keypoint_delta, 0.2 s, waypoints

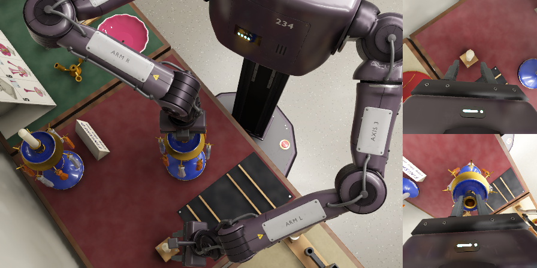R -30 1120 385, 0 100 0, 100 0 0, 28. L -48 1260 110, -50 86 2, 4 0 100, 50. Base. Camera 1387, 1 95 33, 100 -2 0

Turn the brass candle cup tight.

R500500500489500506512500495 L499500500501500499501500499 B500500500
